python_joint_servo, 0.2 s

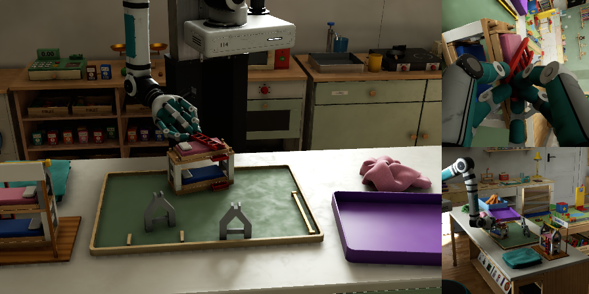R joints 69 54 123 92 72 -105, 418 -266 139, 90 30 -31, 39 -87 29, 23, tips 0 -24 146, 11 -4 141, 6 10 141, -11 20 147, -11 -4 141. Torso joints 697. Base. Camera 1607 -716 703, -82 37 -43, 41 91 0
arm.servo_j([1.203, 0.946, 2.153, 1.604, 1.256, -1.840])
arm.gripper.move(0.023)
arm.move_thumb(0.000, -0.024, 0.146)
arm.move_index(0.011, -0.004, 0.141)
arm.move_middle(0.006, 0.010, 0.141)
arm.move_ring(-0.011, 0.020, 0.147)
arm.move_little(-0.011, -0.004, 0.141)
torso.move(0.697)
base.move(0.000, 0.000, 0.000)

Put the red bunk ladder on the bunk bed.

arm.gripper.move(0.008)
arm.move_thumb(0.000, -0.014, 0.142)
arm.move_index(0.010, -0.004, 0.141)
arm.move_middle(0.007, 0.009, 0.141)
arm.move_ring(-0.008, 0.007, 0.141)
arm.move_little(-0.011, -0.003, 0.140)
